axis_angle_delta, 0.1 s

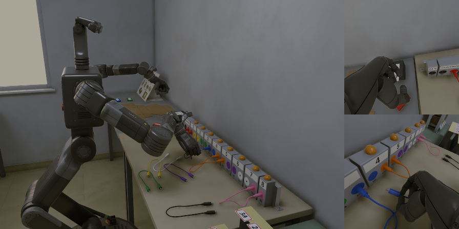R 510 -195 46, 38 16 -91, 25 -97 -7, 0, tips 17 38 106, 19 54 108, 7 45 63, -11 43 56, -22 41 51. L 506 360 232, 10 -30 -95, -94 -34 0, 13, tips 17 -27 107, 18 -67 108, 6 -43 74, -10 -41 66, -22 -39 59. Base. Camera -6 -1337 652, 31 90 -30, 95 -32 1

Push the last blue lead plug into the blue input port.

right position: 1.4 -0.3 -0.8; rotation: -0.02 0.01 -1.00 11.6; gripper: 0.0; thumb: 0.1 0.4 -0.1; index: 0.1 -0.4 -0.2; middle: 0.0 0.0 0.0; ring: 0.0 0.0 0.0; little: 0.0 0.0 0.0
left position: 0.0 0.0 0.0; gripper: 1.3; thumb: 0.0 0.0 0.0; index: 0.0 0.0 0.0; middle: 0.0 0.0 0.0; ring: 0.0 0.0 0.0; little: 0.0 0.0 -0.1
base: 0.0 0.0 0.0
